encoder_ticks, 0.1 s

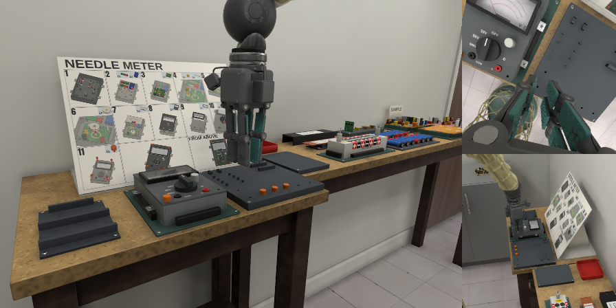R joints 150 26 19 127 -52 -40 56, 580 -201 83, 0 1 -100, -13 -99 -1, 19. Torso joints 536. Camera 268 216 219, 61 -75 -26, -77 -64 2
3751,2338,2265,3496,1459,1588,2687,19,536

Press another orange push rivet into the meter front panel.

3754,2330,2212,3508,1454,1624,2755,19,536
